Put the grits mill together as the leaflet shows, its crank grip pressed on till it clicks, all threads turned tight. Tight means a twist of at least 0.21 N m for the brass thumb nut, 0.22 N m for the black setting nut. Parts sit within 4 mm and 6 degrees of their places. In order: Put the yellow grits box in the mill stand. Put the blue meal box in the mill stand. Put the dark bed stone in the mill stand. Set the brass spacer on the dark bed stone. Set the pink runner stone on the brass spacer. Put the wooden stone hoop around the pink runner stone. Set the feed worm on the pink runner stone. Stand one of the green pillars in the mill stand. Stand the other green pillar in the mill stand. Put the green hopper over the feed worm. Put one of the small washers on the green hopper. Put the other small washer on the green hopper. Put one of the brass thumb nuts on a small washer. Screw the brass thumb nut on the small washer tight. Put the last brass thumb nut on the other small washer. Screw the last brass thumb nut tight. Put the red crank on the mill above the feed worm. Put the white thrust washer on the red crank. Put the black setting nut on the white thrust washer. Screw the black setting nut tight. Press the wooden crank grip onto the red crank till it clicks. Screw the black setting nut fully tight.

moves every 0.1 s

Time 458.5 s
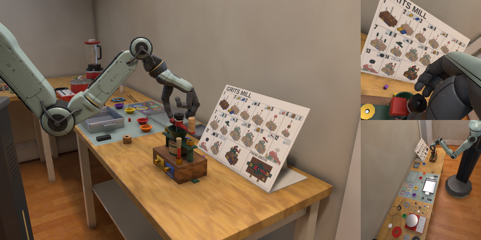C519 R499583508501600500600499510042t520526648i531587650m508586650r487548580e404578482

hold
R499500499t500503500i500497500m500497500
Rt500504500i500496500m500495500
R499500499500500501500t500504500i500496500m500495500
R500500500t500503500i500496500m500495500
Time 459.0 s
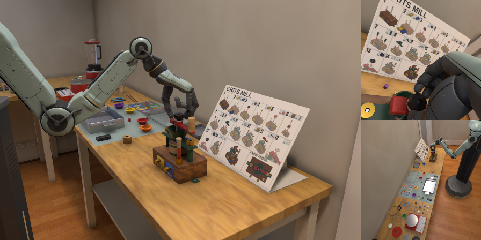C519 R499583507500600500600500510033t520530648i531583650m508581650r487548580e404578482

Rt500503500i500496500m500495500
Rt500498500i500496500m500495500
R500500500500499500500i500496500m500495500
Ri500496500m499500500
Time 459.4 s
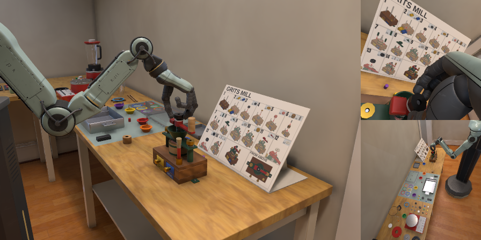C519 R499583507500600500599500511030t520528648i531578650m508577650r487548580e404578482

Rt500505500i499499500m500498499
R499500500500499500500t501514497i499495498m500494497r500501497
R499500500500494500500t501517496i499493498m500492497r500500496
R499500500500489500500t501516496i499492498m499492497
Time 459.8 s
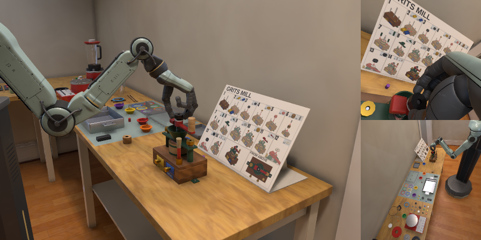C519 R499583507500600500599500517026t520532648i531578650m508576649r487549577e405578481

R500500500500486500500t501516497i499491498m499491497r500500497
R500500500500486500500t500518496i499489497m500490497r500500497
R499500501501486500500t499521494i499488496m500490496r500500497
R499500501501486500500t498523493i498486496m500490496r500501497
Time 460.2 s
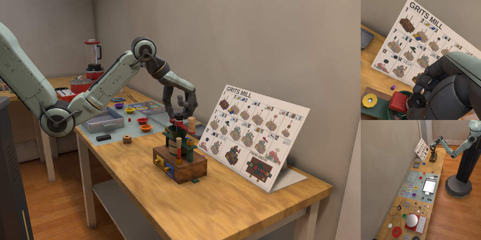C519 R499583507500600500593500537025t524533648i531578650m507574649r487549573e406578479

R499500501500486500500t496523493r500501497
R499500501500485500500r500501497
R499500502500485500500t493522493r500501497
R499500502500485500500
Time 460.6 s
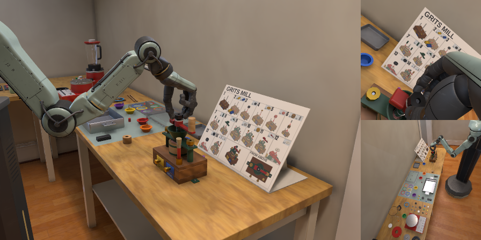C519 R500583507500600499584500555023t528533648i531578650m507573649r487550569e408577477

R499500502501485500500t489522493r500501498
R499500502501485500500
R499499502500485500500
R499500501500485500500t489522493r500501500
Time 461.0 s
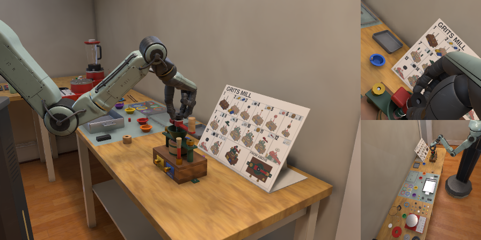C519 R499583507500600500570500571024t523533648i531578650m507574649r487551567e411575475

R499500501500485500500
R499500500500485500500
R500500500500486500500t496522493i498489496m501488495
R501500499500487501500
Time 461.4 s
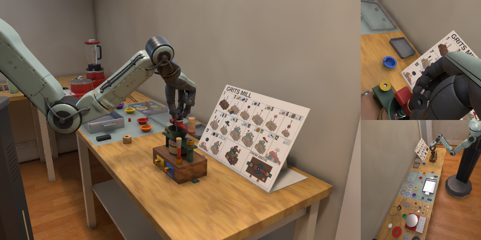C519 R499583508501600500553500585025t517533648i531577649m508576650r487552568e414573474

R501500499500492501500
R501500499500497500500
R500500499500499500500
Rt500522493
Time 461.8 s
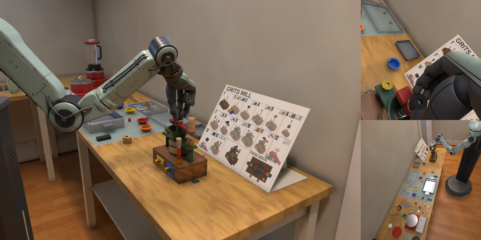C519 R499583508500600500548500588025t516533648i532577649m508576650r487552568e416572473

R501500499
hold
R501500499500500500500
R501500499500495500500t501522493
R501500499500490500500
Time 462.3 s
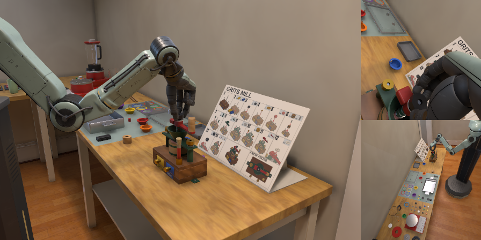C519 R499583508500600500543500590025t517533648i532577649m508576650r487552568e417571473

R501500499500488500500
R501499499500487500500t502523493
R501499499500488500500
R501500499500490501500
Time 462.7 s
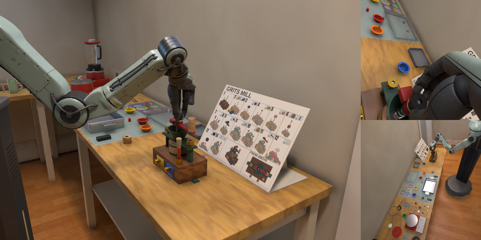C519 R499583508500600500526499597025t518533648i532577649m508576650r487552568e421568472

R500500499500494501500
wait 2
Rt500515496i498492498m500492497
Rt500505499i499497499m500497499
Rt500499500i500501500m500501500
hold
Rt500499500
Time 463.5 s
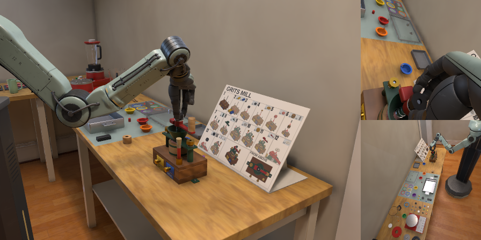C519 R499583508500600500523500597029t519531648i532580649m508578650r487552568e422567472

Ri500500499m500501500
Rt500497500i500502500m500503500
Rt500493500i499507500m500509500r500499503
Rt500495500i499508500m500510499r500499506
R500499500i499505500m500506500r500499506
Rt501500500i499501500m500501500r500499506
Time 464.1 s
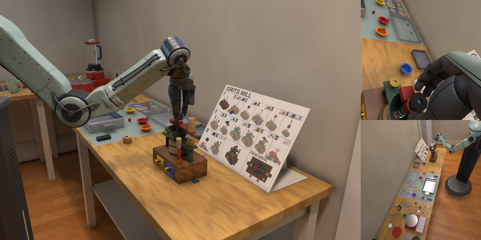C519 R499583507500600500523500597043t519525648i531587649m508588649r487551573e422567472

Rr500498505
R500498500r500498505
R500488500
R501479499500501500500
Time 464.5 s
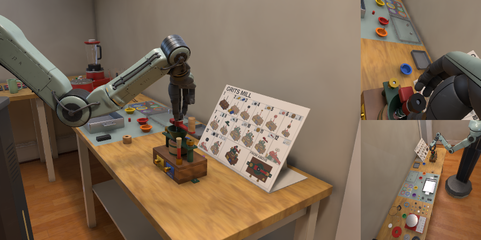C519 R499581507500600500523500597043t519525648i530587649m508587649r487548579e423566472

R505479492500507500500
R509485485500513500500
R511492482500516500500
R512498480500518500500
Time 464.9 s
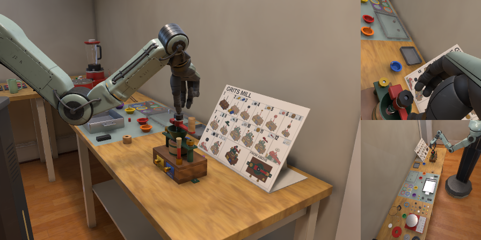C519 R503574502500600500538500592043t519525648i530587649m508587649r487548580e425565470

R512501480499518500500
R511501482499517499500
R510501484500515499500
R508503486500513500500
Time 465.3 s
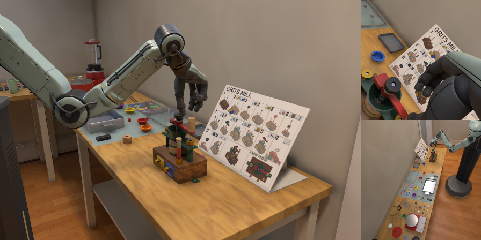C519 R508575494500600500561500579043t519525648i530587649m508587649r487548580e423566468

R506509491500508500500
R504515496499505499500
R502518499
R501518500500500500500
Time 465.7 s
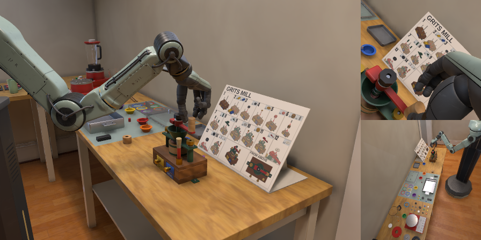C519 R510580492500600500568500573043t519525648i530587649m508587649r487548580e420569467

R501512501
R502506501
R503502502
R503500503
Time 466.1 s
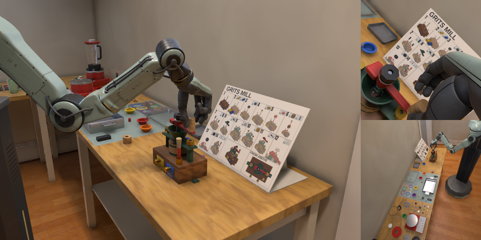C519 R511584492500600500568500574043t520525648i530587649m508587649r487548580e420569467

R503499503
R503499502
Rt500502501
hold
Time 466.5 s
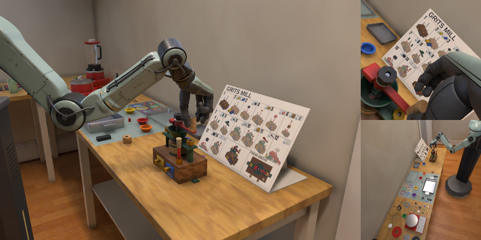C519 R512584493500600500568500574043t520524649i530587649m508587649r487548580e420568468

R500500501
hold
hold
Rt500502499
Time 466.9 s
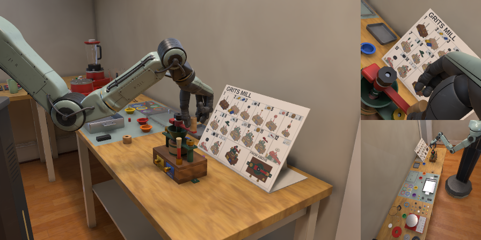C519 R512584493500600500567500574043t520525649i530587649m508587649r487548580e420568468

R498500499
R495500497
R495494497
R497483498t500499500
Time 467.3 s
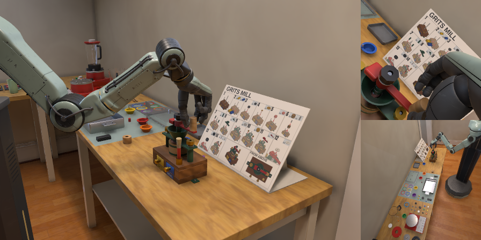C519 R510583492500600500567500574041t520527648i530587649m508587649r487548580e420569467

R495477505500498500500
R488478517500493500500
R482485526499490500500t500499500
R479494529499488500500
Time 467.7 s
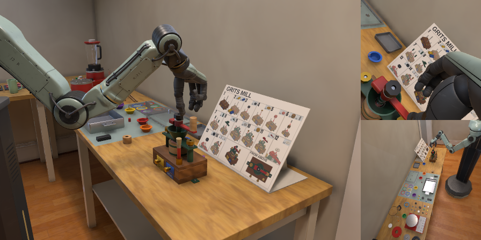C519 R506574498501600500561500579042t520526648i530587649m508587649r487548580e422567470

R481502526500489501500
R487506519501492501500
R492510511501495501500
R496514505
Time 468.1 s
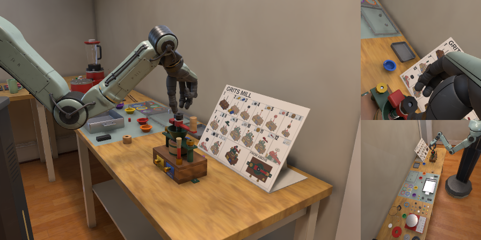C519 R499576507500600500550500587042t520526648i530587649m508587649r487548580e419569473

R499516502500499500500
R500516500
R500511500
R500505500
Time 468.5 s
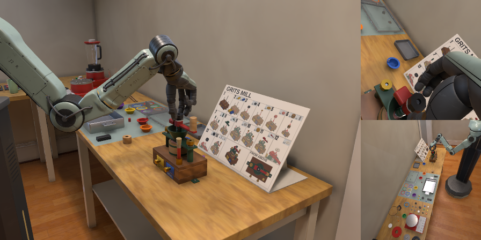C519 R499583507500600500549500587042t520526648i530587649m508587649r487548580e417571473

hold
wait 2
Rt500503500i500498500m500497500
R499500500t500504500i500497500m500496500
Rt500504500i500497500m500496500
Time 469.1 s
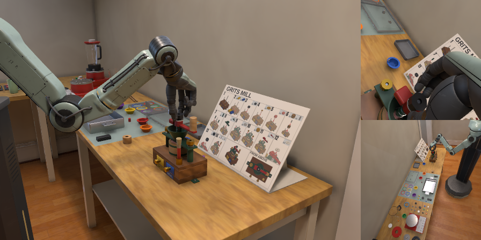C519 R499583507500600500549500587037t520529648i530584649m508584649r487548580e416572473

R500500500500501500500t500504500i500497500m500496500
Rt500503500i500497500m500496500
Rt500499500i500497500m500496500
Ri500497500m500496500
